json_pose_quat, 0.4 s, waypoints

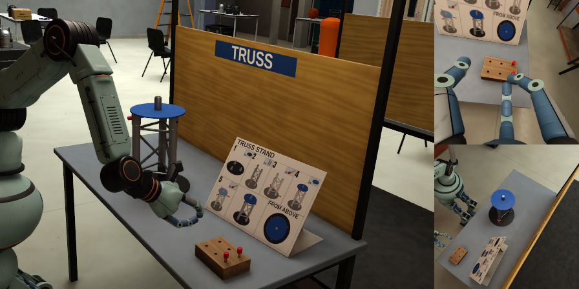R 229 -556 904, 77 -22 -60, -41 -89 -20, 47, tips 0 -75 146, 9 5 147, -8 5 147. Base. Camera -548 -1309 1484, 70 63 -33, 68 -73 6
{"arm": {"position": [0.229, -0.556, 0.904], "rotation": [0.005, 0.862, -0.237, 0.447], "gripper": 0.047, "thumb": [0.000, -0.075, 0.146], "index": [0.009, 0.005, 0.147], "middle": [-0.008, 0.005, 0.147]}, "base": [0.000, 0.000, 0.000]}

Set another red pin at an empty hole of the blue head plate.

{"arm": {"position": [0.245, -0.602, 0.843], "rotation": [0.093, 0.851, -0.165, 0.491], "index": [0.008, 0.005, 0.147], "middle": [-0.008, 0.004, 0.146]}}
